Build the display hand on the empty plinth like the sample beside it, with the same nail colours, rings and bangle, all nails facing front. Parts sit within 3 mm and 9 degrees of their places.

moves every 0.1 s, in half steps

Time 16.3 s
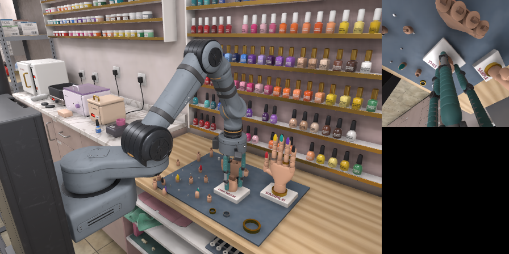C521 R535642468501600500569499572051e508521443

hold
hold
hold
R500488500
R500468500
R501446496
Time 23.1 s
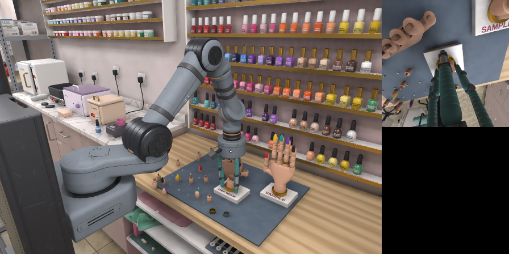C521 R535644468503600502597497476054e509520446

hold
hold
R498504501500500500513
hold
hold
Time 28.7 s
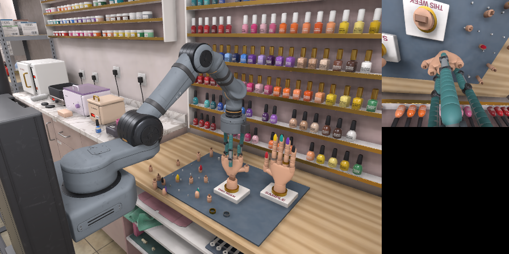C521 R539632497500600500402500478040e504524466

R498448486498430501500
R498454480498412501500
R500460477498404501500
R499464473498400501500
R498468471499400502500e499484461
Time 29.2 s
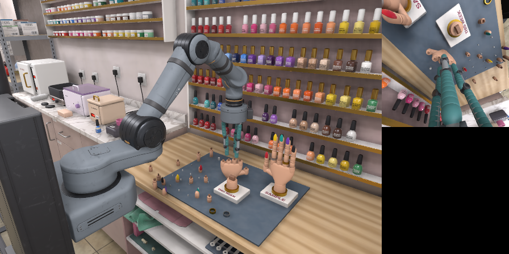C521 R539620491501600500455500411030e500517458

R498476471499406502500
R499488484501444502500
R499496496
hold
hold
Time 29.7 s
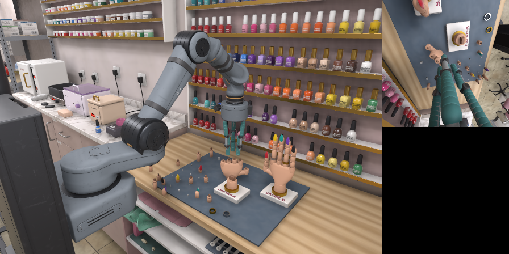C521 R538617488500600500487500401029e500515453

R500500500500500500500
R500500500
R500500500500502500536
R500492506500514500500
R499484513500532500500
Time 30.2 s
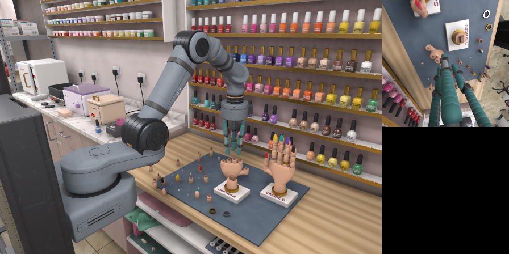C521 R539616489500600500479500402038e500515453

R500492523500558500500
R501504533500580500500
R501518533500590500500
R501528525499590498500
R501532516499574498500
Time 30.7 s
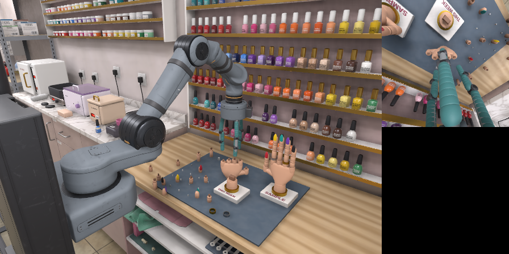C521 R539620496500600499418499443065e500518460

R499528511502552499500
R501516504502528499500
R500506500499510498500
hold
hold
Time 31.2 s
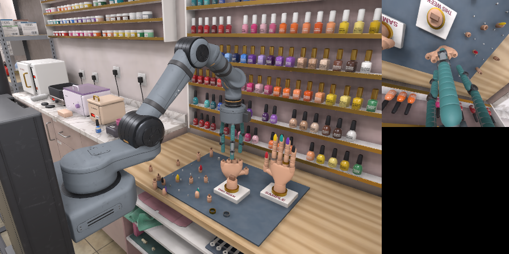C521 R539623497500600500408500460065e501520462

R502526499
R502554499
R500566500
R500560500502500499500
R500538500
